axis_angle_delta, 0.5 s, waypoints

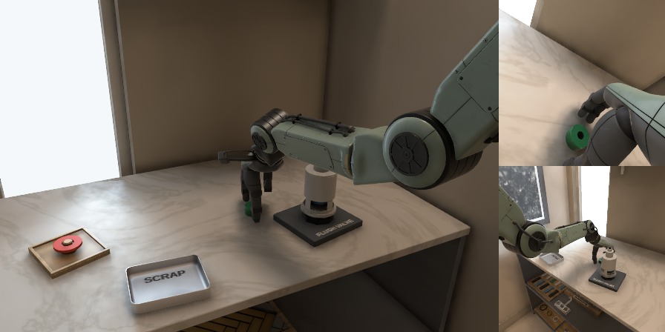R 736 110 23, 0 0 -100, 96 -26 0, 77, tips 19 8 148, 31 104 150, 8 104 150, -14 48 79. Base. Camera -132 484 550, 84 -35 -41, -38 -92 1

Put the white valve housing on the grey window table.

position: -0.4 -0.3 4.2; rotation: 0.43 -0.36 -0.83 1.3; gripper: 9.3; thumb: 0.0 -0.9 0.0; index: 0.0 0.9 0.0; middle: 0.0 0.9 0.0; ring: 0.0 0.0 0.1
base: 0.0 0.0 0.0
